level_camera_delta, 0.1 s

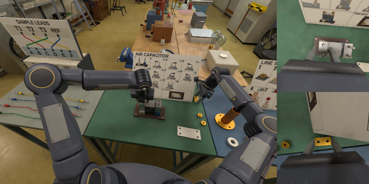R 403 612 510, -17 98 3, 20 0 98, 56. L 25 518 418, 4 95 30, 99 0 -15, 44. Base. Camera 629, 0 73 68, 100 0 0

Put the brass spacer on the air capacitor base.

R503479481500500500488 L485476496500500500500
